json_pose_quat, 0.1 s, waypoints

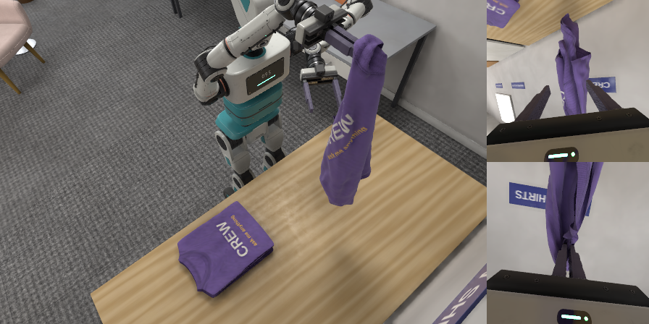R 630 -92 1631, 100 0 -9, 0 100 -1, 6. L 472 8 1283, 82 -54 -18, 55 84 -1, 92. Base. Camera 970 -652 2097, -50 29 -82, 60 79 -8
{"right": {"position": [0.630, -0.092, 1.631], "rotation": [0.675, -0.003, 0.738, -0.002], "gripper": 0.006}, "left": {"position": [0.472, 0.008, 1.283], "rotation": [0.613, 0.215, 0.736, -0.188], "gripper": 0.092}, "base": [0.000, 0.000, 0.000]}

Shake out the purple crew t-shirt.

{"right": {"position": [0.635, -0.094, 1.630], "rotation": [0.675, -0.002, 0.738, -0.001], "gripper": 0.005}, "left": {"position": [0.472, -0.007, 1.289], "rotation": [0.643, 0.220, 0.705, -0.202]}}
